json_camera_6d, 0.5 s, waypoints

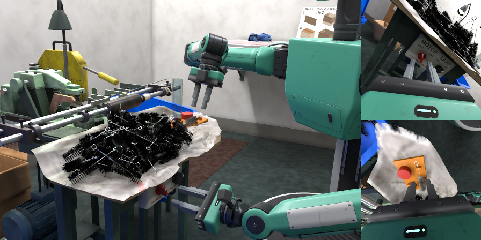R 64 -53 1251, -25 97 1, 86 23 -46, 28. L 0 192 915, -86 -15 48, 45 -68 58, 32. Base. Camera 1030, 2 -96 -27
{"right": {"position": [0.064, -0.053, 1.251], "rotation": [0.447, 0.102, 0.889, 0.859, 0.229, -0.458], "gripper": 0.028}, "left": {"position": [0.000, 0.192, 0.915], "rotation": [-0.235, -0.719, -0.654, 0.447, -0.677, 0.584], "gripper": 0.032}, "base": [0.000, 0.000, 0.000]}

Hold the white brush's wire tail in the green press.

{"right": {"position": [0.060, -0.013, 1.265], "rotation": [0.430, 0.097, 0.898, 0.870, 0.223, -0.441], "gripper": 0.016}, "left": {"position": [0.000, 0.192, 0.915], "rotation": [-0.236, -0.720, -0.653, 0.447, -0.677, 0.585], "gripper": 0.032}, "base": [0.000, 0.000, 0.000]}
